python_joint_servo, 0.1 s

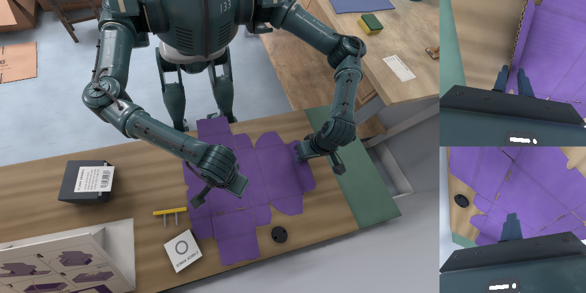R joints 91 13 -83 61 93 -84 -87, 590 -30 884, 8 22 -97, -70 -68 -21, 0. L joints 85 42 -84 79 85 -92 34, 544 256 818, 0 1 -100, -5 -100 -1, 21. Torso joints 265. Base. Camera 684 -130 1463, -35 17 -92, 25 97 8
right.servo_j([1.596, 0.233, -1.448, 1.057, 1.621, -1.473, -1.524])
right.gripper.move(0.000)
left.servo_j([1.478, 0.730, -1.467, 1.387, 1.489, -1.603, 0.599])
left.gripper.move(0.021)
torso.move(0.265)
base.move(0.000, 0.000, 0.000)

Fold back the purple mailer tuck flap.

right.servo_j([1.607, 0.257, -1.456, 1.015, 1.595, -1.507, -1.772])
left.servo_j([1.472, 0.717, -1.467, 1.392, 1.487, -1.598, 0.617])
left.gripper.move(0.000)
